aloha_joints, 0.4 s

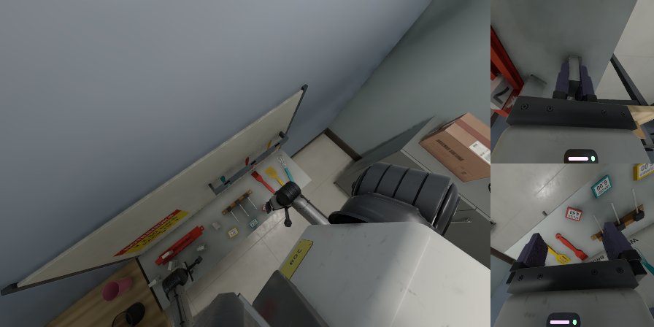R joints -38 -3 6 120 13 -87 26, 139 -217 209, -6 22 -97, 57 81 14, 94. L joints -8 19 -17 69 19 -57 82, 279 315 40, 0 0 -100, -95 30 0, 14. Torso joints 746. Base. Camera 197 -42 1036, 24 -27 -93, -75 -66 0
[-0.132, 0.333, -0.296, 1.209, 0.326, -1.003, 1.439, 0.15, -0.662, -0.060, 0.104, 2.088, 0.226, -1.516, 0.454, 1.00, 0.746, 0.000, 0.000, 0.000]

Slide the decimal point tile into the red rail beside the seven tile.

[-0.197, 0.363, -0.263, 1.477, 0.309, -1.197, 1.518, 0.00, -0.661, -0.059, 0.105, 2.088, 0.226, -1.517, 0.454, 1.00, 0.746, 0.000, 0.000, 0.000]
